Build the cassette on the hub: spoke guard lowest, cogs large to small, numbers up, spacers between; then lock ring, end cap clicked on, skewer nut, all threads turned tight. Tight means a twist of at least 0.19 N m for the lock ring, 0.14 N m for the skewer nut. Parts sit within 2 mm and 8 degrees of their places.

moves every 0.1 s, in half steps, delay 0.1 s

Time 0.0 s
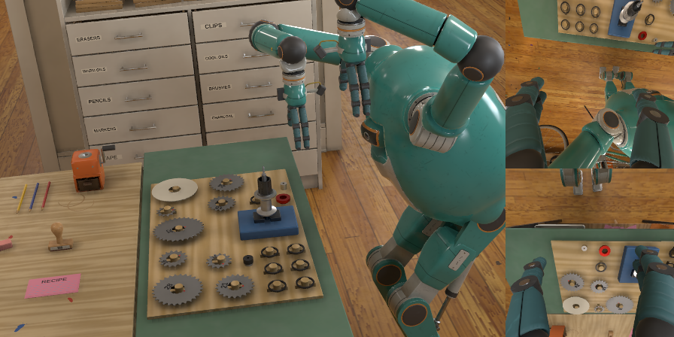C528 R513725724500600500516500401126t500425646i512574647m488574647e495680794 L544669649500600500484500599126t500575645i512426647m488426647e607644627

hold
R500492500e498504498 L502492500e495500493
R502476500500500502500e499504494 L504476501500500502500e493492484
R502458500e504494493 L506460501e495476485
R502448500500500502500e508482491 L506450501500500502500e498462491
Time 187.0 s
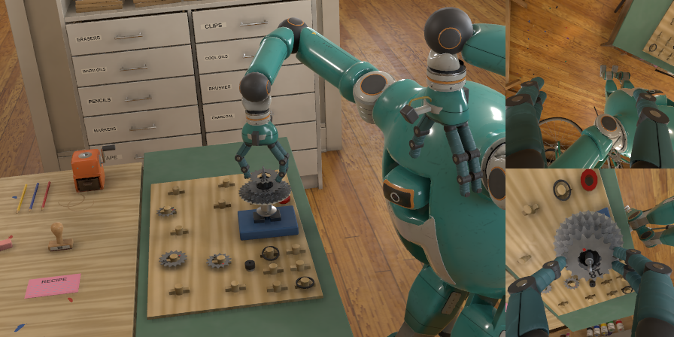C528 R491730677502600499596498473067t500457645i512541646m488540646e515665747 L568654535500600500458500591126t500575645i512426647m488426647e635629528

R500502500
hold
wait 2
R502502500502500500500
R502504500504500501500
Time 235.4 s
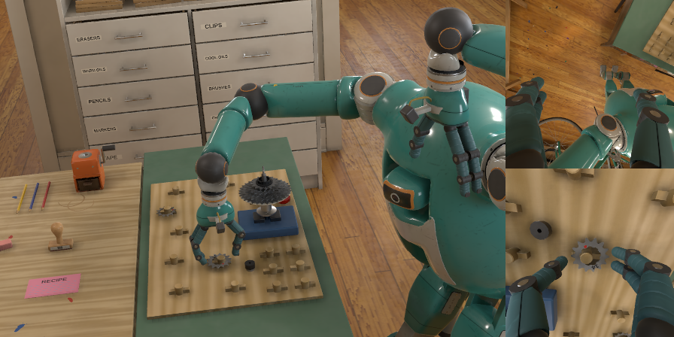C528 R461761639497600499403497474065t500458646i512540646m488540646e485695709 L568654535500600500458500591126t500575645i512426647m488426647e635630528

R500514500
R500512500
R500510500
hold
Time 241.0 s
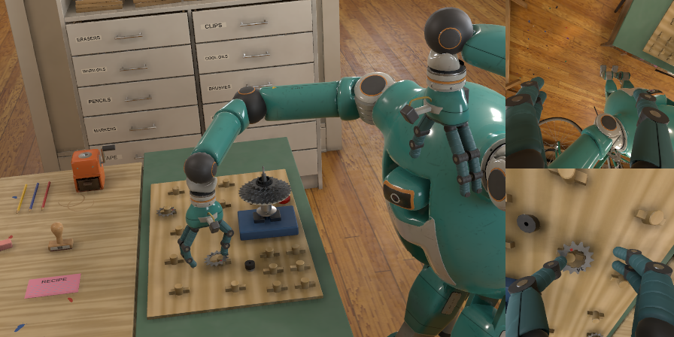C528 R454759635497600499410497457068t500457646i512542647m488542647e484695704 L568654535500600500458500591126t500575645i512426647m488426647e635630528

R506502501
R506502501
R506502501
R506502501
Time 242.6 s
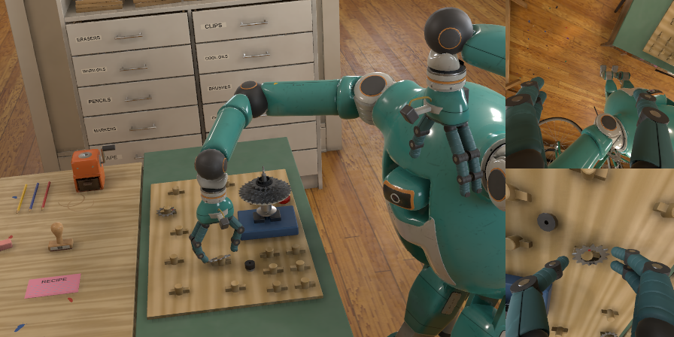C528 R461759639498600499408498461063t500459646i512539646m488540647e485693710 L568654535500600500458500591126t500575645i512426647m488426647e635630528

hold
hold
R498500502500514498500t500497500i500503500m500503500
R495500503500528498500
R498502502500534498500
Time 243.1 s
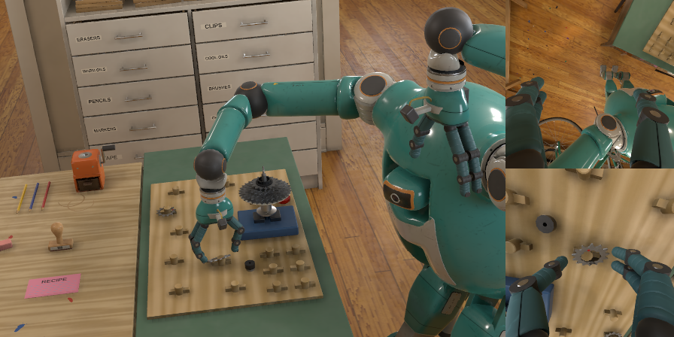C528 R460759639499600499405499468066t500458646i512541647m488541647e485693709 L568654535500600500458500591126t500575645i512426647m488426647e635630528

R498504502502536500500
R498508500502530500500
R500512500500524500500
R500514500
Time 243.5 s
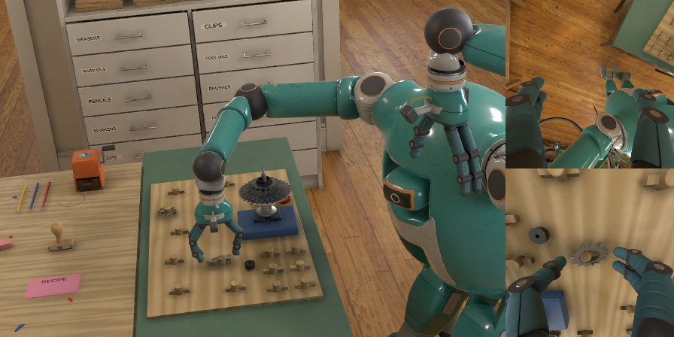C528 R460761639499600500400499492069t500456646i512542646m488542646e485694709 L568654535500600500458500591126t500575645i512426647m488426647e635630528

R502514500500504500500
R504514499
R504514499
R506510499
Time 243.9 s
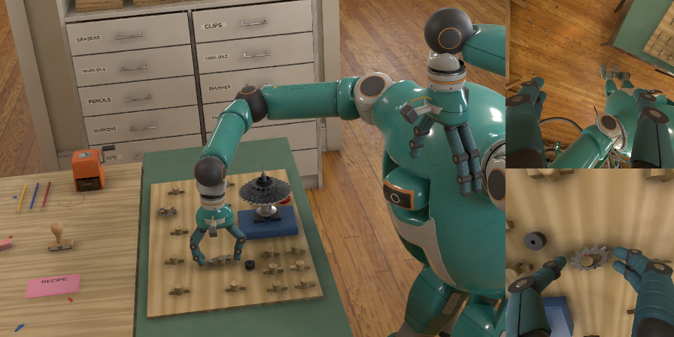C528 R460763639499600500400499496069t500456646i512542646m488542646e485696709 L568654535500600500458500591126t500575645i512426647m488426647e635630528

R509504498
R509500498
R509500498
R506500499
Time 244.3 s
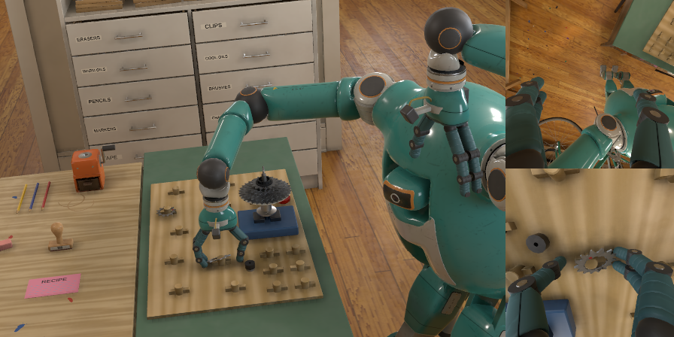C528 R462765639499600500400499496069t500456646i512542646m488543646e485697709 L568654535500600500458500591126t500575645i512426647m488426647e635630528

R506500499
hold
hold
R498500500
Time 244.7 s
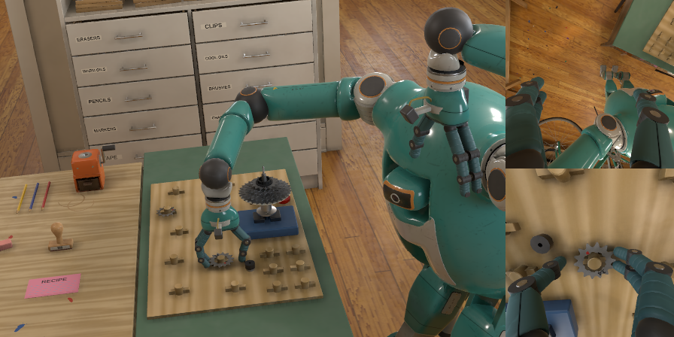C528 R463765639499600500400499496069t500456646i512542646m488543646e485697709 L568654535500600500458500591126t500575645i512426647m488426647e635630528

R496500501
R492498500
R491498502
R496500501
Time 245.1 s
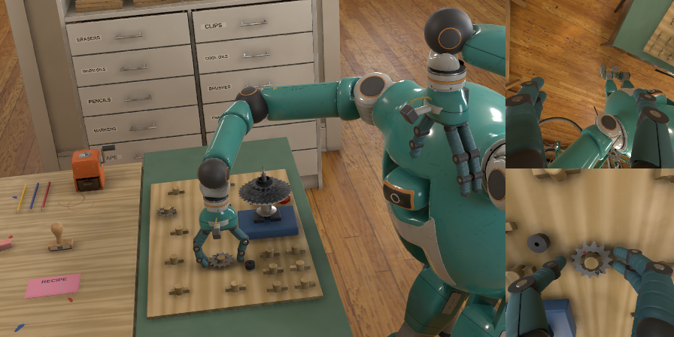C528 R462765639499600500400499496069t500456646i512542646m488543646e485697709 L568654535500600500458500591126t500575645i512426647m488426647e635630528

hold
R498500500
hold
hold
hold
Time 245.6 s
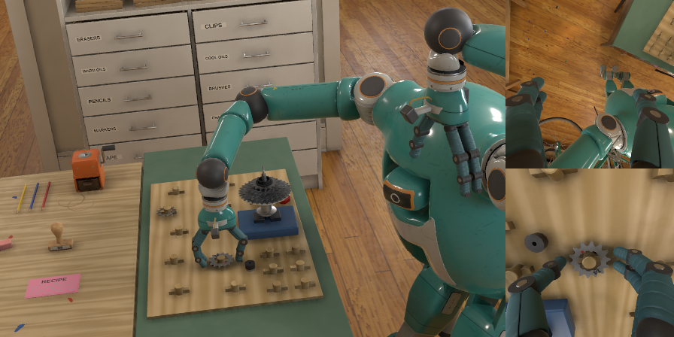C528 R462765639499600500400499496069t500456646i512542646m488543646e485697709 L568654535500600500458500591126t500575645i512426647m488426647e635630528

hold
R502500502500490500500t500502500i500498500m500498500
R502502502500480500500t500506500i500496500m500496500
R500504502500478500500t500501500i500499500m500499500
R500502502500478500500t500504500i500496500m500496500
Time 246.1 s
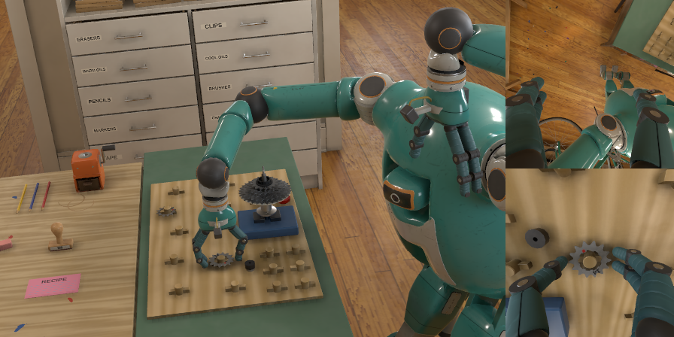C528 R462765639499600500401499486064t500459646i512540646m488541646e485697709 L568654535500600500458500591126t500575645i512426647m488426647e635630528

R500502502500486500500t500501500i500499500m500499500
Rt500504500i500497500m500497500
Rt500499500i500499500m500499500
Rt500501500
Rt500504500i500497500m500497500
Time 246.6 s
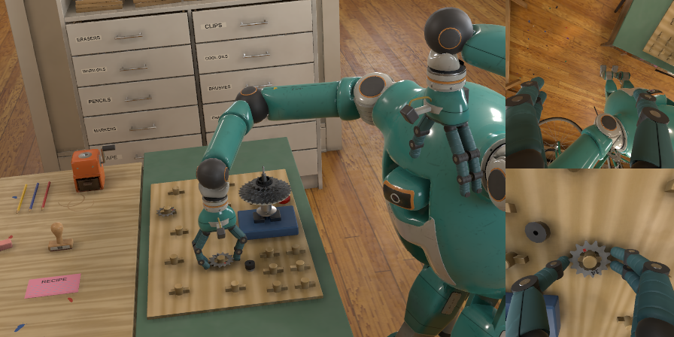C528 R462765640499600500402499478060t500461646i512538647m488538647e485697709 L568654535500600500458500591126t500575645i512426647m488426647e635630528

Rt500503500
Rt500505500i500495500m500495500
Rt500504500i500495500m500495500
Rt500501500i500499500m500499500
Rt500505499i500498500m500498500
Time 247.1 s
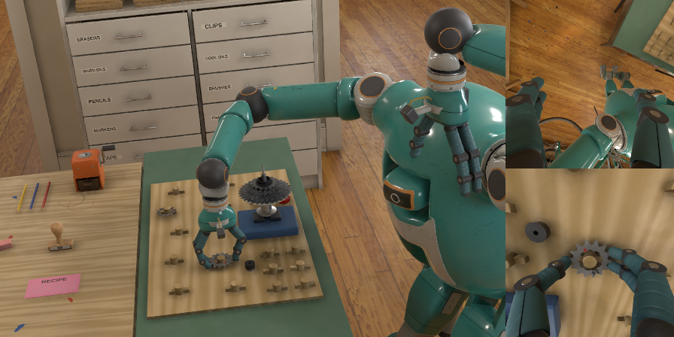C528 R462765640499600500402499478053t500464646i512534647m488534647e485697709 L568654535500600500458500591126t500575645i512426647m488426647e635630528

R500500500t500507498i500496499m500496499
hold
Rt500507499i500494499m500494499
hold
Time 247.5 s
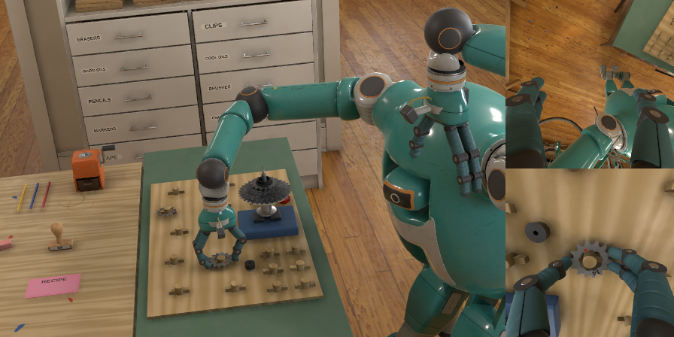C528 R462765640499600500402499478052t500466645i512535646m488535646e485697709 L568654535500600500458500591126t500575645i512426647m488426647e635630528

hold
Rt500503500i500497500m500497500
Rt500500499i500501500m500501500
Rt500499500i500502500m500502500
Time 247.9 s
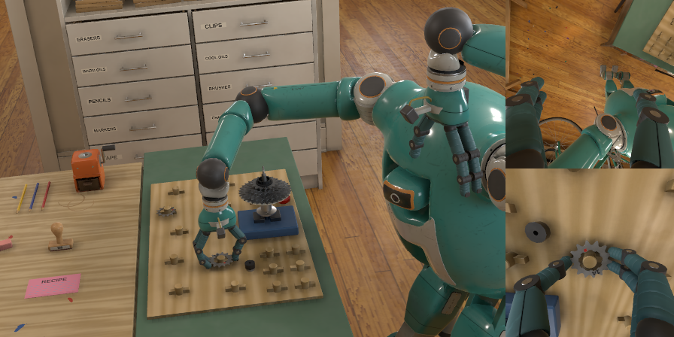C528 R462765640499600500402499478052t500465645i512535647m488534646e485697709 L568654535500600500458500591126t500575645i512426647m488426647e635630528

Rt500498500i500503500m500503500
Rt500497500i500503500m500503500
hold
Rt500498500i500501500m500501500
hold
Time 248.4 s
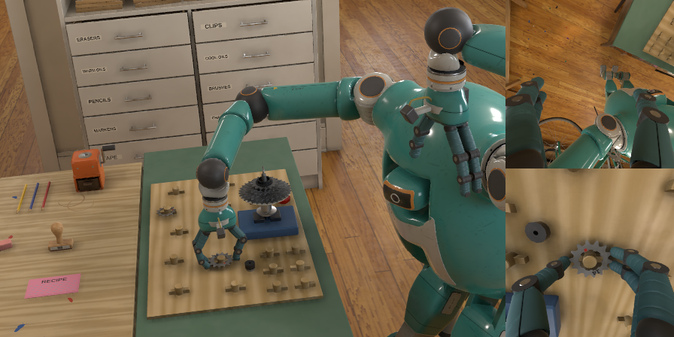C528 R462765640499600500402499478059t500462645i512538647m488538646e485697709 L568654535500600500458500591126t500575645i512426647m488426647e635630528

Rt500499500
R500498500500500498500
Rt500501500i500499500m500499500
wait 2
R500502500t500505500i500495500m500495500
hold
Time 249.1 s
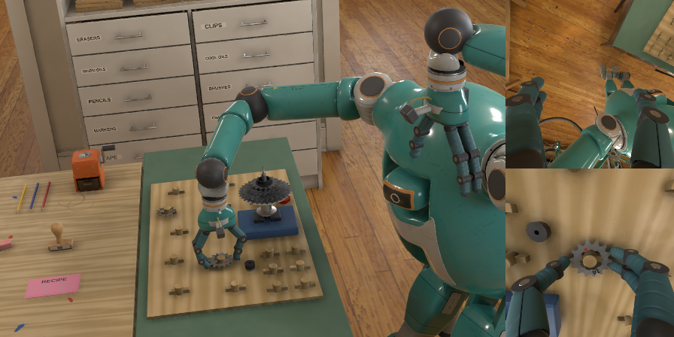C528 R462765640500600500402500478058t500462645i512537647m488537647e485697709 L568654535500600500458500591126t500575645i512426647m488426647e635630528

Rt500505500i500495500m500495500
Rt500502500i500499500m500499500
Rt500505499i500497499m500497499
Rt500506499i500496499m500496499
Rt500507499i500494499m500494499
Rt500507499
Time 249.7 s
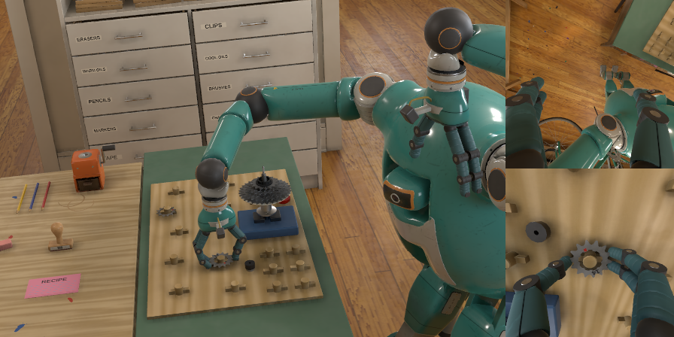C528 R462765640500600500402500478052t500465645i512534646m488534646e485697709 L568654535500600500458500591126t500575645i512426647m488426647e635630528

hold
hold
R500496500
R500492498
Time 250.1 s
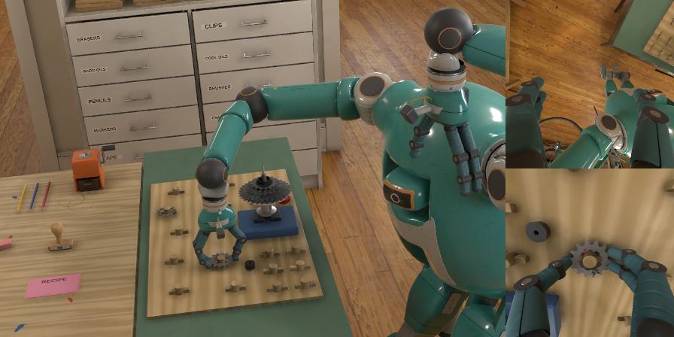C528 R462765640500600500402500478052t500465645i512534646m488534646e485697709 L568654535500600500458500591126t500575645i512426647m488426647e635630528

R498488498
R500484498
R500474498
R500462500500494500500e499474504
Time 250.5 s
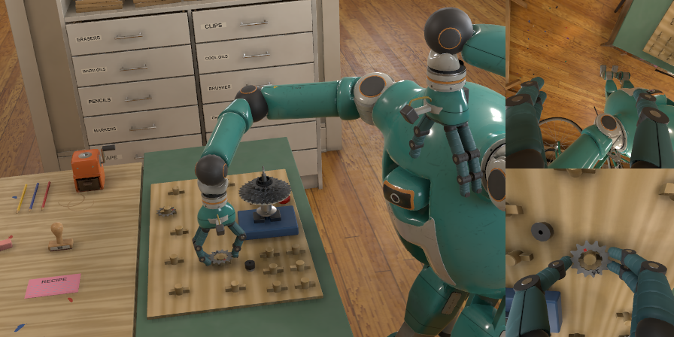C528 R462762639500600500402500478052t500465645i512534646m488534646e485696709 L568654535500600500458500591126t500575645i512426647m488426647e635630528

R503440505500470500500
R510422512500444500500
R518422522500426498500
R522426531500416498500
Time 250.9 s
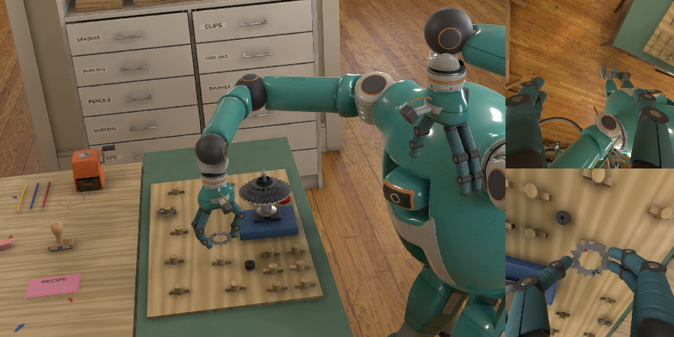C528 R463748641500600500413500451052t500465645i512534646m488534646e485689711 L568654535500600500458500591126t500575645i512426647m488426647e635630528

R525432536500414500500
R531436539500412500500
R534438544500412498500
R533442546500412498500e527462545
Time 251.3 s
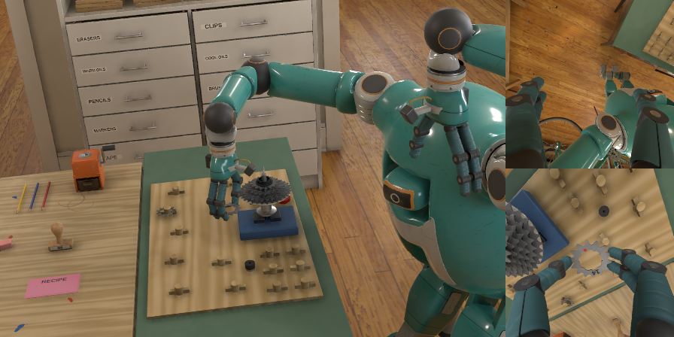C528 R470733650499600500462499407052t500465645i512534646m488534646e489681720 L568654535500600500458500591126t500575645i512426647m488426647e635630528

R533444546500412498500
R537446549500412500500
R540452553500412500500
R541460556500412498500
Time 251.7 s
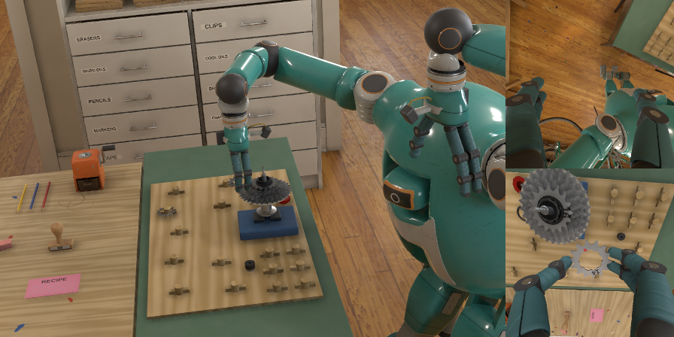C528 R478721660499600499529500404052t500465645i512534646m488534646e496674730 L568654535500600500458500591126t500575645i512426647m488426647e635630528

R543474558500412498500
R545490560500414500500
R540518553500416500500
R530546541502422500500
